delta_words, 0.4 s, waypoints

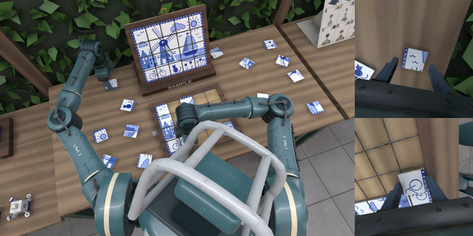R 6 820 307, 1 100 0, 29 0 -96, 54. L -346 825 600, 1 100 1, -19 0 98, 69. Base. Camera 864, -4 90 44, 100 4 0

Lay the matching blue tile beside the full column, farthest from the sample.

R right 1 down 3 near 2 tipaway 1 ccw 1 tipleft 1 close 8 L down 6 away 1 tipaway 0
